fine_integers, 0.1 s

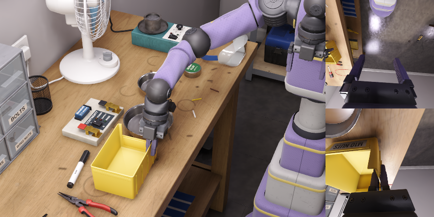R 440 -360 65, 26 -1 -96, -9 100 -3, 3. L 277 -19 325, 0 0 -100, 0 100 0, 68. Camera 1372 116 1072, -70 -33 -64, -42 91 -1
44027,-35978,6549,-1294,28735,-315,282,27664,-1945,32468,-7,-31395,-39,6800

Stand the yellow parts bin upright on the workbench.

44074,-35946,6520,-1300,28745,-297,1582,27665,-1976,32465,-7,-31401,-30,6800
